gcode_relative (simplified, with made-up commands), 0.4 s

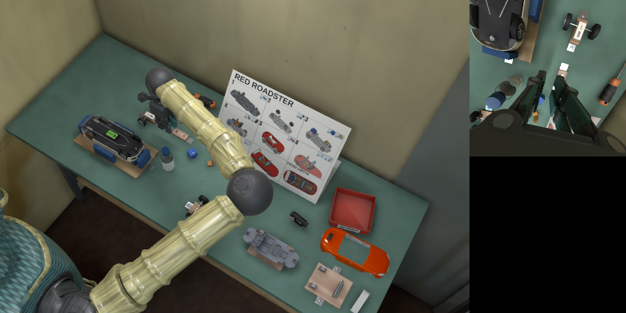R 728 -50 887, 1 1 -100, 100 -8 1, 18. Camera -39 -687 2355, 45 22 -87, 47 -88 1

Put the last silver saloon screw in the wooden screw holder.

G91 G1 X-92.8 Y29.7 Z0.7
